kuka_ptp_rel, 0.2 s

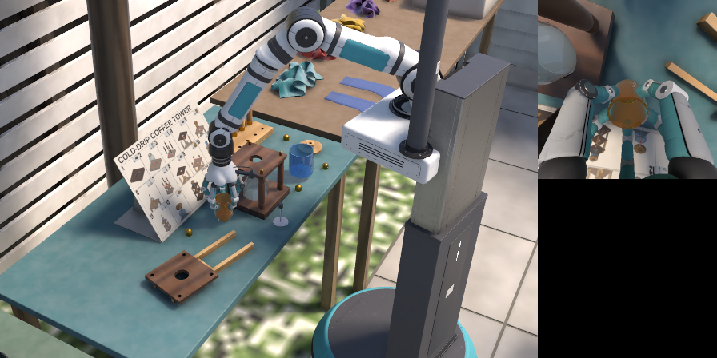R joints -43 60 89 0 31 -22, 478 386 75, 0 0 -100, 43 90 0, 52, tips 0 -33 147, 33 -11 147, 20 28 147, -20 27 147, -31 -10 147. Torso joints 846. Base. Camera -779 1612 1438, 53 -61 -59, -75 -66 0

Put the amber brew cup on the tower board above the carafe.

PTP_REL {A1 -0.01, A2 -0.99, A3 0.53, A4 0.00, A5 0.45, A6 0.01}
GRIP(37.5)
